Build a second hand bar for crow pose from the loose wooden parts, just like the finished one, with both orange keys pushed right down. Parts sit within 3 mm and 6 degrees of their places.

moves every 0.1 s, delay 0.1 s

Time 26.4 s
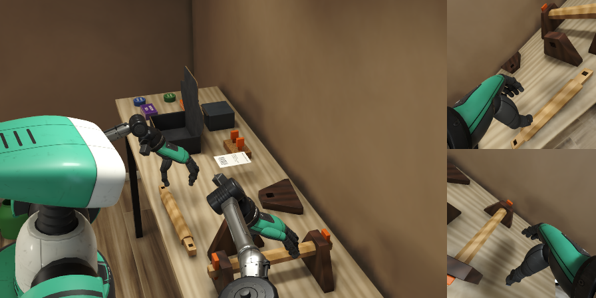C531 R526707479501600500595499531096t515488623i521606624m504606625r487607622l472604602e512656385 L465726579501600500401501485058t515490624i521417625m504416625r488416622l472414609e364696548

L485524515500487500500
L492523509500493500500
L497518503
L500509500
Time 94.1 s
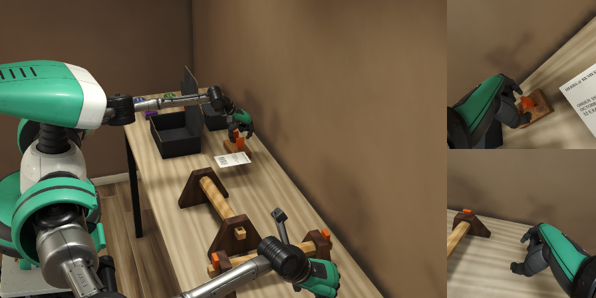C531 R551711456498593538600500507034t516513625i515580625m506544575r490540566l479539560e454672393 L516738668492597521406499466029t515484624i515423625m506456574r490460566l478461560e416689627

hold
Lt500497500i500502500
Lt500495500i500504500
hold
Lt500496500i500504500
Lt500497500i500504500
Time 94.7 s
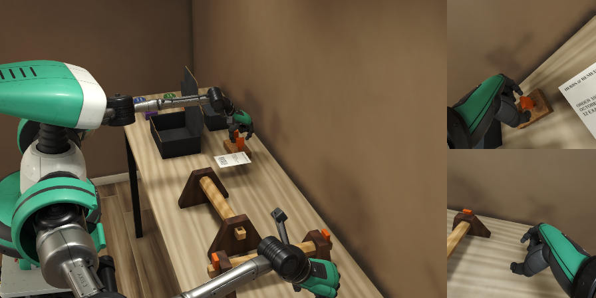C531 R551711456498593538600500507034t516513625i515580625m506544575r490540566l479539560e454672393 L516739668492597521406499466024t515480624i515425625m506456574r490460566l478461560e416689627

Lt500497500i500504500
Li500504500
Lt500497500i500504500
Lt500497500i500504500
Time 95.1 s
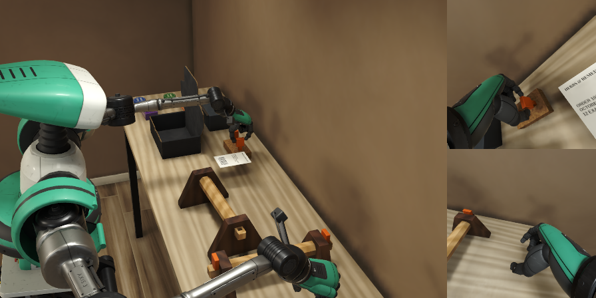C531 R551711456498593538600500507034t516513625i515580625m506544575r490540566l479539560e454672393 L516739668492597521406499466019t515477624i515429625m506456574r490460566l478461560e416689627

Li500504500
Lt500497500i500504500
Lt500496499i500505499r500500499l500500499
Lt501484496i502516495m500500497r500500497l500500497
Lt503473491i504526490l501500497
L499499500t503471490i505528489m500500497r500500497
